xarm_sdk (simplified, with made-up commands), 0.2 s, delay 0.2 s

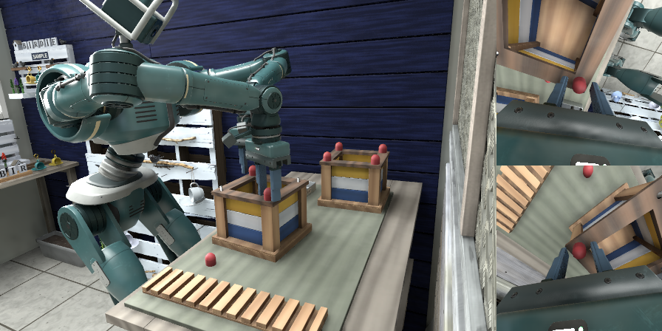R 483 -73 169, 1 0 -100, -86 52 -1, 43. L 360 86 169, 0 1 -100, -100 -2 0, 43. Base. Camera 820 -773 451, -47 84 -27, 88 47 -6
right.set_servo_cartesian([482.8, -73.4, 169.5, -179.6, 0.2, -121.0])
right.set_gripper_position(329)
left.set_servo_cartesian([360.1, 85.7, 168.5, -179.7, 0.4, -88.6])
left.set_gripper_position(329)
base.move(0.0, 0.0, 0.0)

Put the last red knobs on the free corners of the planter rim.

right.set_servo_cartesian([482.8, -73.3, 174.6, -179.6, 0.2, -121.1])
left.set_servo_cartesian([360.1, 85.7, 173.7, -179.7, 0.4, -88.8])
base.move(0.1, 0.0, 0.0)
